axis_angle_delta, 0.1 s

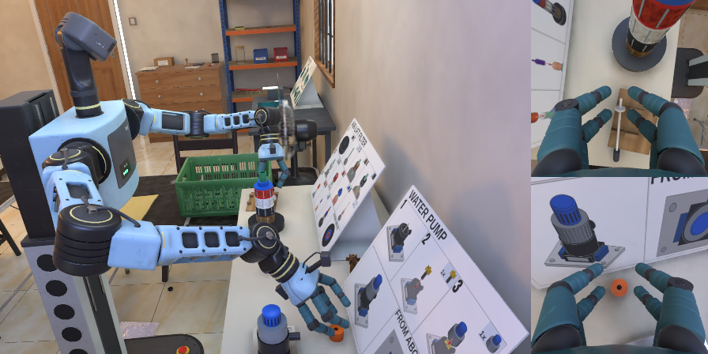R 598 -427 857, 66 -20 -72, -30 -95 -1, 41, tips 19 -29 131, 19 29 131, -19 29 131, -19 -29 131. L 523 157 888, 0 -37 -93, -100 -3 1, 21, tips 18 18 131, 19 -19 131, -19 -19 131, -19 18 131. Base. Camera 450 -1060 1451, 4 91 -40, 100 -7 -7

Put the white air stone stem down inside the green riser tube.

right position: 0.0 0.0 0.0; gripper: 4.2; thumb: 0.0 -0.1 0.0; index: 0.0 0.0 0.0; middle: 0.0 0.0 0.0; ring: 0.0 0.0 0.0
left position: -0.3 -1.1 -4.0; rotation: 0.70 -0.02 -0.71 5.1; gripper: 2.1; thumb: 0.0 0.1 0.0; index: 0.0 0.1 0.0; middle: 0.0 0.0 0.0; ring: 0.0 0.0 0.0
base: 0.0 0.0 0.0
